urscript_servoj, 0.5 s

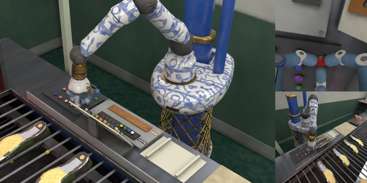R joints 20 37 -27 104 18 41 -16, 405 -320 25, -2 -8 -100, 78 -63 4, 14, tips 0 -16 132, 13 7 132, -13 7 132. Torso joints 464. Base. Camera 1563 471 1068, -75 -34 -57, -42 91 2
servoj([0.3488, 0.6421, -0.4671, 1.8233, 0.3068, 0.7116, -0.2763])
rq_move(229)
set_thumb([0.000, -0.016, 0.132])
set_index([0.013, 0.007, 0.132])
set_middle([-0.013, 0.007, 0.132])
set_torso([0.464])
set_base([0.000, 0.000, 0.0000])

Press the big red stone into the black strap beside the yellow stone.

servoj([0.1755, 0.4934, -0.4887, 2.0274, 0.2679, 0.6668, -0.1411])
rq_move(254)
set_thumb([0.000, -0.008, 0.127])
set_index([0.003, 0.001, 0.125])
set_middle([-0.003, 0.000, 0.125])
set_base([0.000, 0.000, -0.0001])
